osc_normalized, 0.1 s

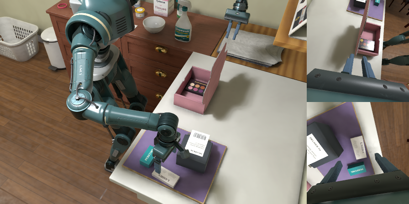R 447 -522 126, -1 -1 -100, -33 -94 1, 97. L 605 153 255, -12 -58 -80, -98 19 0, 24. Base. Camera 560 -1064 1027, -19 66 -73, 96 27 -1

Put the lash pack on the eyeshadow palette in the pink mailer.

[0.005, -0.010, -0.072, 0.002, 0.000, -0.006, -0.30, 0.000, 0.000, 0.000, 0.000, 0.000, 0.000, 0.57, 0.000, 0.000, 0.000]
